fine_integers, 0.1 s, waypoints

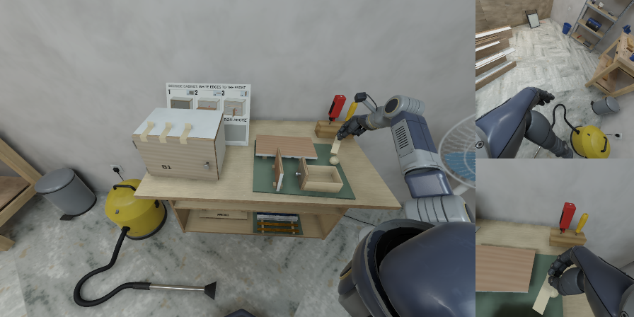R 528 -626 163, 23 33 -91, 71 -70 -7, 0, tips 15 43 124, 23 55 124, 6 52 126, -10 43 56, -22 42 51. L 328 434 288, 78 5 -62, 37 -84 39, 96, tips 15 12 123, 21 -106 124, 4 -106 125, -13 -107 122, -28 -104 102. Base. Head -20 43. Camera 110 -29 598, 69 -25 -68, -34 -94 0
52799,-62632,16285,-26561,-10981,-5124,0,1491,4283,12359,2281,5533,12434,650,5168,12566,-1008,4296,5613,-2191,4202,5085,32803,43439,28837,25493,7731,12567,9600,1500,1196,12309,2111,-10564,12424,399,-10617,12530,-1257,-10691,12153,-2816,-10436,10223,0,0,0,-3488,7493

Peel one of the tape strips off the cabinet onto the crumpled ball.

51883,-66674,14887,-26558,-11284,-5214,34,1436,5576,11861,2197,4987,12220,562,4276,12072,-1020,4320,5605,-2153,4202,5077,32838,43512,28794,25485,7735,12575,9600,1499,1195,12310,2112,-10562,12425,399,-10616,12531,-1257,-10692,12153,-2816,-10435,10223,-2,-13,7,-3457,7494
